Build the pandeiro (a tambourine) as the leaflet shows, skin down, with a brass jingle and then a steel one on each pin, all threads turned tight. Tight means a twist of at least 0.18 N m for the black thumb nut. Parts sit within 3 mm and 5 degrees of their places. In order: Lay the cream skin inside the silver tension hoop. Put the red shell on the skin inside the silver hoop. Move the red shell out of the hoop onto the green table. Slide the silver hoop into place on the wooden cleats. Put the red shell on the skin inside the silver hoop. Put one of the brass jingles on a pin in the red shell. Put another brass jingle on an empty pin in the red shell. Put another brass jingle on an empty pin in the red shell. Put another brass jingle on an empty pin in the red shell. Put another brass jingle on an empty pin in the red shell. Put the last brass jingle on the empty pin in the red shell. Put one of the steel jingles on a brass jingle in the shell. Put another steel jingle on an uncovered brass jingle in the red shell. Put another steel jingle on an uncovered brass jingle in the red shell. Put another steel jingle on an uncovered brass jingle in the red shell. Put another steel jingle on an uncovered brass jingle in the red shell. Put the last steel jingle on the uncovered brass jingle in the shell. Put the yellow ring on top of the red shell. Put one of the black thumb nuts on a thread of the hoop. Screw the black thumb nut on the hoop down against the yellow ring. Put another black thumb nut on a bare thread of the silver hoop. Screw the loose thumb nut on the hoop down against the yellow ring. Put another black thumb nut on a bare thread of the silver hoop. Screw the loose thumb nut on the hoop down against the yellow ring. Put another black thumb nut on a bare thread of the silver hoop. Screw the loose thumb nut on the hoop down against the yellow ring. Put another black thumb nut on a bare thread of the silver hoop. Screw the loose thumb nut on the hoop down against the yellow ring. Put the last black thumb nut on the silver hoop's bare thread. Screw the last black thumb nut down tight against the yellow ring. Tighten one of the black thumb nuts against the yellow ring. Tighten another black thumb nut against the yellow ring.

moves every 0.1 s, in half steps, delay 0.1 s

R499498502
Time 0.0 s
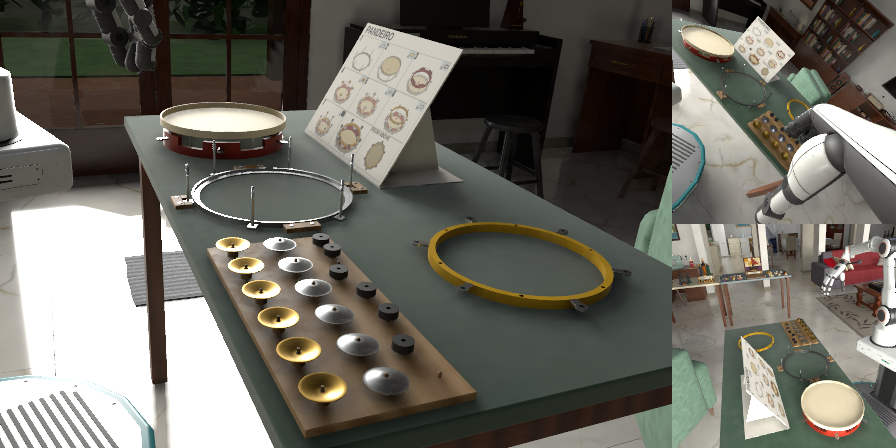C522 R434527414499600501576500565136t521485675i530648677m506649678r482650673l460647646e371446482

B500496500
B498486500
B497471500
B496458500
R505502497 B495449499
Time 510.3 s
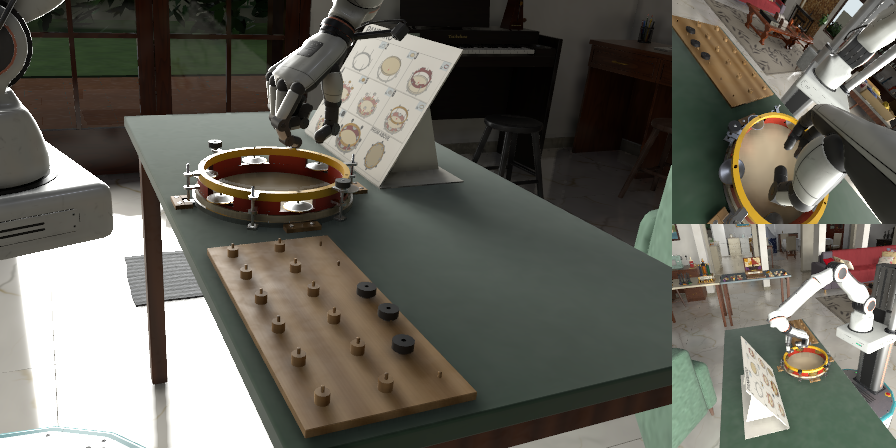C522 R495581531500600501431500428018t524539655i524595657m509562605r486557594l470556584e441470501

R529500381496484499500
R528500383498484499500
R529500381497486501500
R529498379496486501500
R529498381496484499500
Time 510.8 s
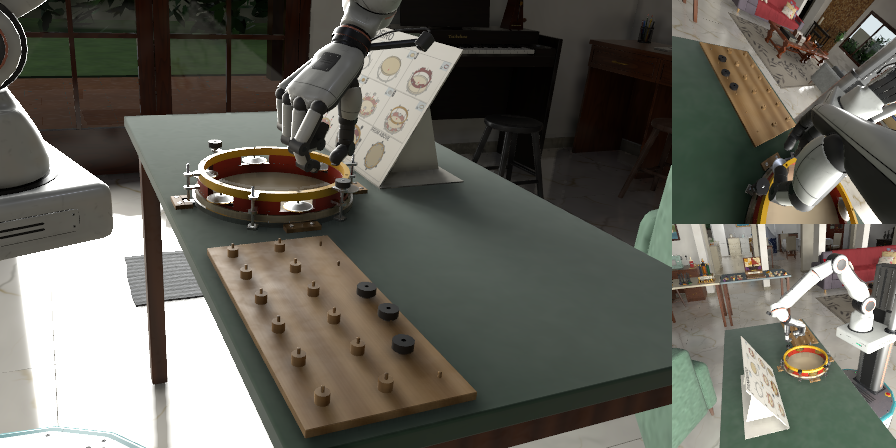C522 R503581498499600501442500418018t524539655i524595657m509562605r486557594l470556584e440462488

R528500383496484499500
R529500381496486499500
R530498382498488499500
R529498381498488499500
R529502381496488499500
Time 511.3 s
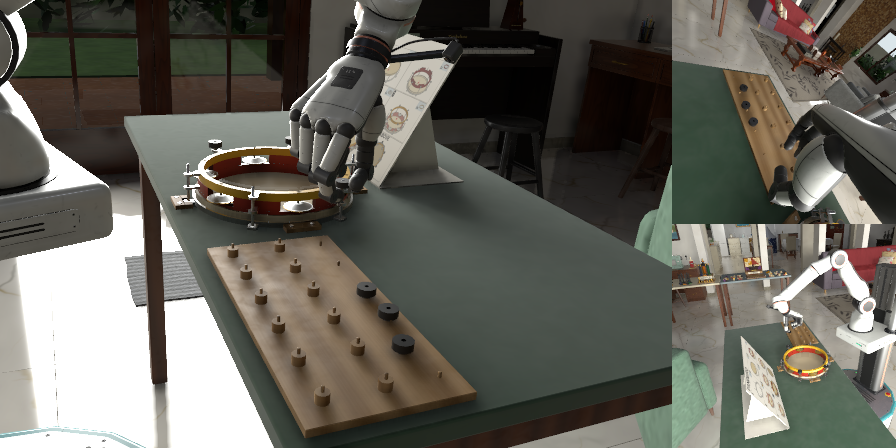C522 R511581466499600501453500412018t524539655i524595657m509562605r486557594l470556584e440458475

R526506389496490499500
R524524403496492499500
R517544424499494497500
R511556451
R504556474496498499500
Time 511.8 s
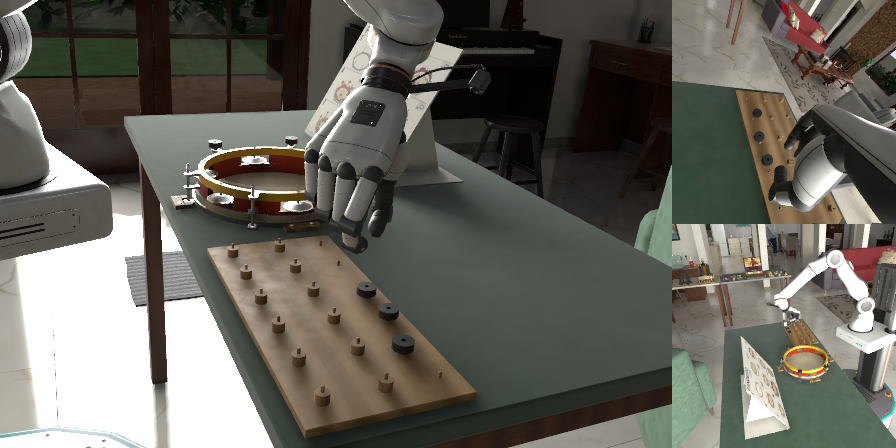C522 R517589443499600501459501409018t524539655i524595657m509562605r486557594l470556584e445461467

R503546490
R501532498
R498516499
hold
hold
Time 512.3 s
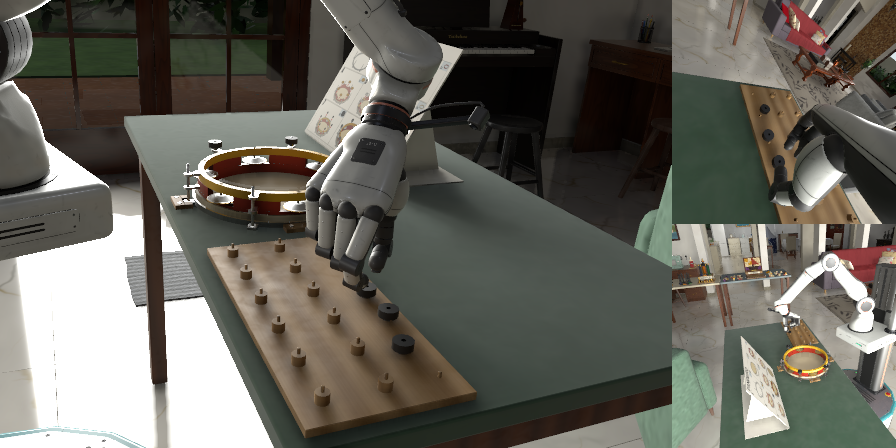C522 R517597442499600500460499408018t524539655i524595657m509562605r486557594l470556584e449464468

hold
hold
hold
R497500501
R497500503
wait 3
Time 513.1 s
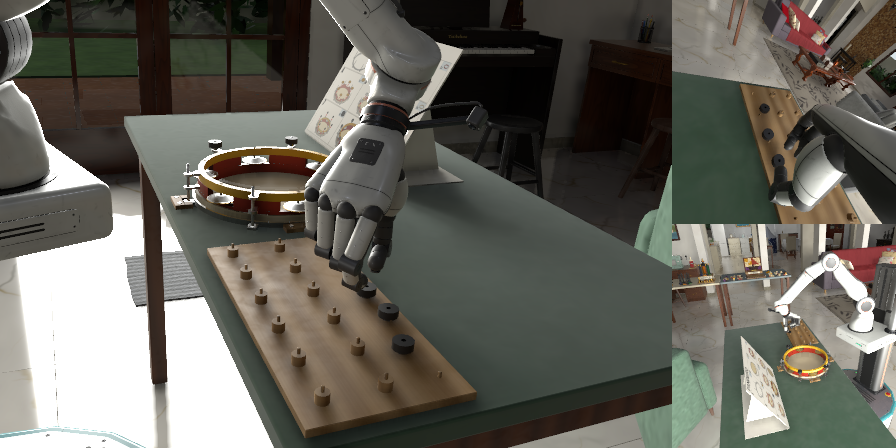C522 R517597442499600500460499408018t524539655i524595657m509562605r486557594l470556584e449464468

R498504499
R499514497
R499522497500498500500
R498522499
R498518499
R498512499
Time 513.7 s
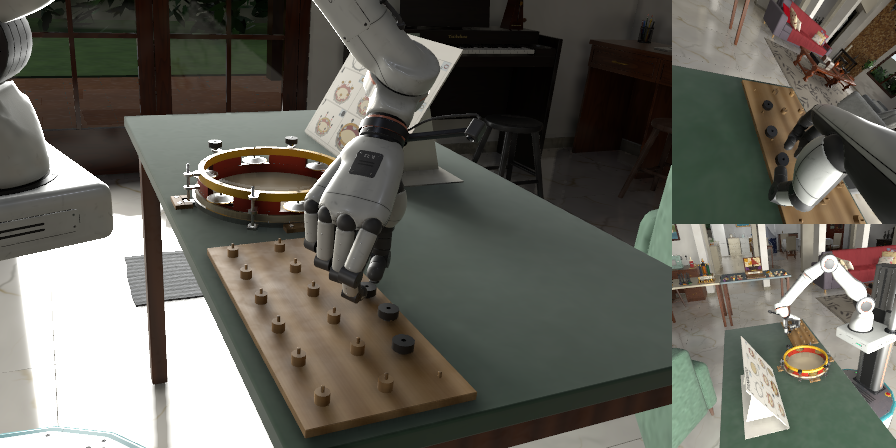C522 R517602442499600500461499408018t524539655i524595657m509562605r486557594l470556584e451467468

R498506499
hold
hold
Rt500505500i500495500
hold
Ri500495500
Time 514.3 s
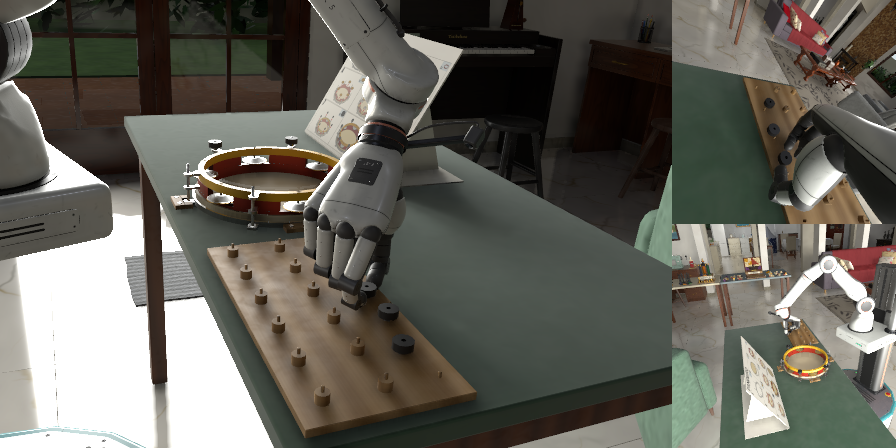C522 R517603442499600499461499408013t524542655i524592657m509562605r486557594l470556584e452467468

Ri500495500
Rt500501500i500495500
Rt500502500i500495500
Rt500500499i500499499
Rt501504497i501496497m500500496r500500497l500500497
Rt501507496i501493496m500499495r500500496l501500496
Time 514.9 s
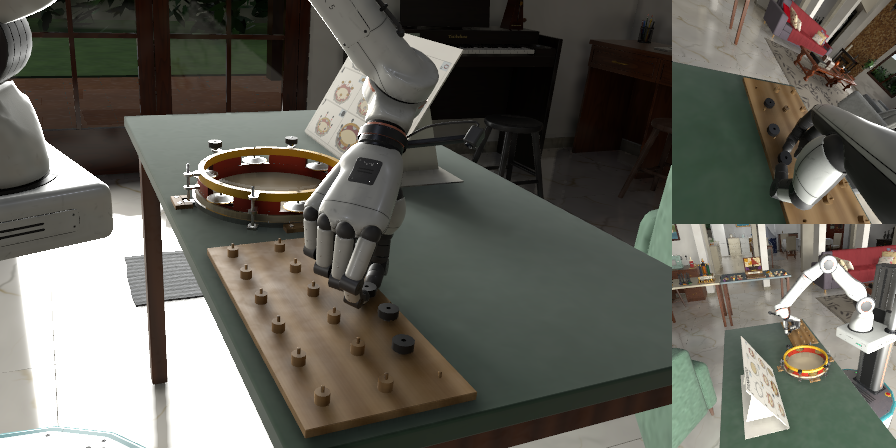C522 R517603442499600500461499408010t524543655i525588657m509562605r486557594l470556584e452467468

Rr500500496
R498488499t501508497i502492497m500500495r500500496l501501496
R498472499t500507498i501493498m500500495r500500496
R497452501t500504499i500496499r500500496l501501497
R499432502t500503500i500497499m500500496r500501496l500501497
